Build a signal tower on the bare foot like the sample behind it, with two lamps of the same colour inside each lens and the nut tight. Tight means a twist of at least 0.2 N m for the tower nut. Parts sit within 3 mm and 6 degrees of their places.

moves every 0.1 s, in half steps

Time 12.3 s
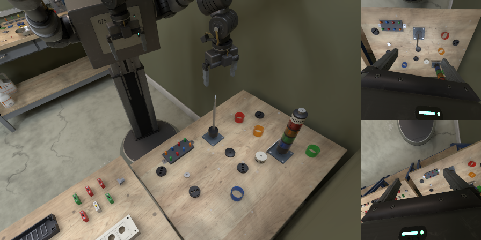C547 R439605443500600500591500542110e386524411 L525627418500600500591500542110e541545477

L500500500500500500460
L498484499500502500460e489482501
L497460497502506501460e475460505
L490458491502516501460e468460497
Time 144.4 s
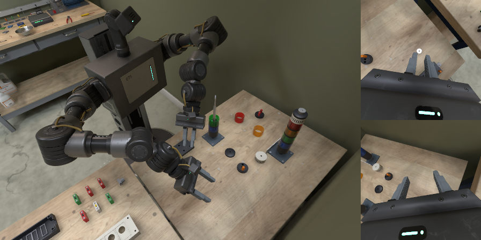C547 R507672326569568476468500405062e398615343 L488675376484583446404500528020e524602470

L423576554504500499500
L427580556
L427580556
L427580557
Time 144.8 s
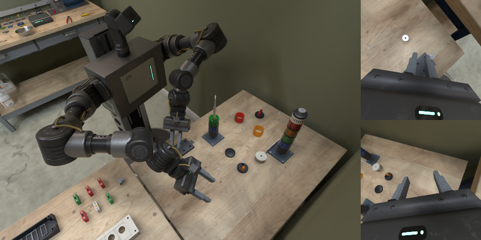C547 R508672326569569476468500405062e398615343 L473691387485583447404500528020e524607465

L432576555502500501500
L443566546
L457550533
L476528518
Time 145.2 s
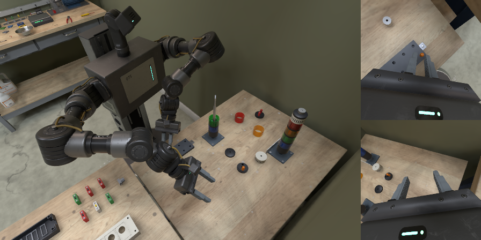C547 R507672326569569476468500405062e398615343 L463703395485584448404500528020e521613459

hold
L499500502
hold
hold
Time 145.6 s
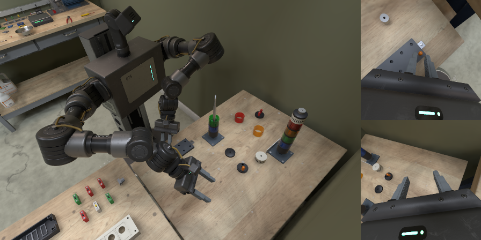C547 R508672326569569476468500405062e398615343 L462704396485584448404500528020e520614458

L497514491
L495530482e487520481
L494538479e485526479
L495532482501500498500e489524482
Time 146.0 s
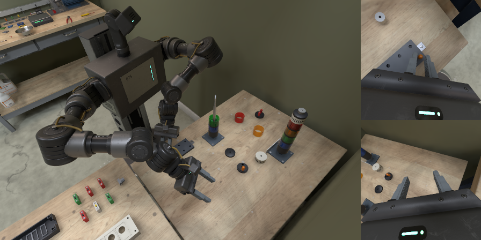C547 R507672326569569476468500405062e398615343 L461709393485584448404500528020e518617456

L497518489e497516491
hold
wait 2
L500500500500500500480
hold
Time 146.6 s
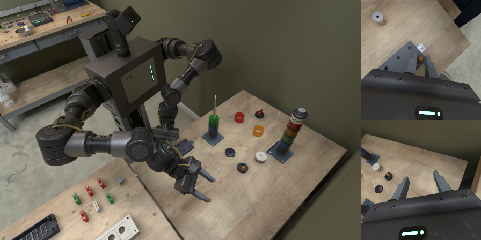C547 R508672326569568476468500405062e398615343 L461710392485584448404500528020e518619454

hold
hold
hold
hold
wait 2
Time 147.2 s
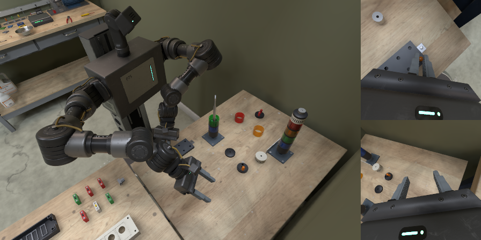C547 R508672326569569476468500405062e398615343 L461711392485584448404500528010e518619454

L500480500
L500460500
L504444499
L511438499
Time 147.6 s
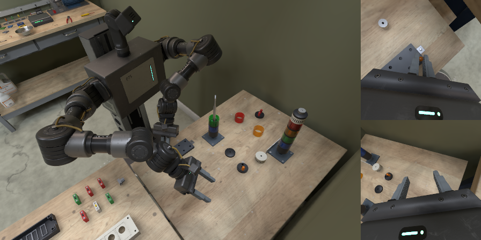C547 R507672326569568476468500405062e398615343 L462703391485584448404500528010e518615456

L535428494
L559422490
L579418488e536452561
L588416486
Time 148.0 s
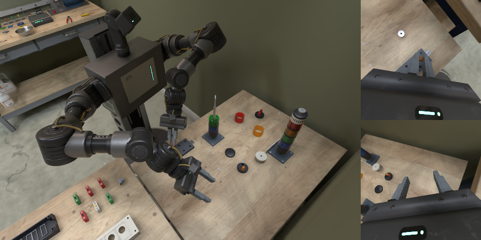C547 R508672326569569476468500405062e398615343 L474687389485584448404500528011e523606465

L590414485
L588418484
L588418484
L591418483
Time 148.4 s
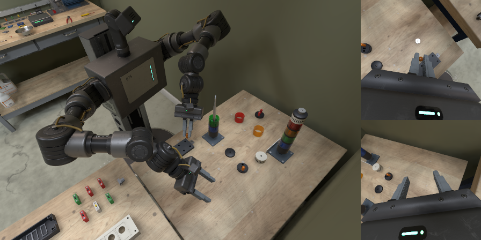C547 R508672326569568476468500405062e398615343 L491671386485584448404500528011e528599476

L591418483
L592422486
L599428483
L606444481
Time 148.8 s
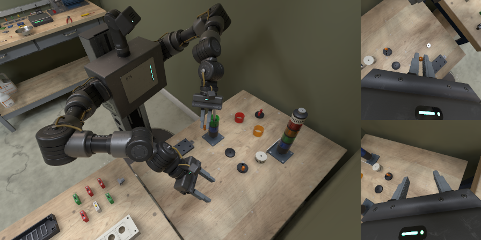C547 R507672326569568476468500405062e398615343 L510656383485584448404500528011e530594482

L610476481
L612510481
L603548483
L588578484
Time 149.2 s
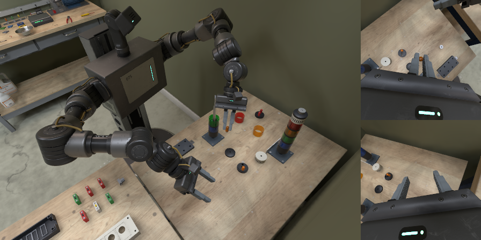C547 R508672326569568476468500405062e398615343 L531659379484584448404500528011e532599481

L570598488
L561608491
L554610493e522564482
L552610493
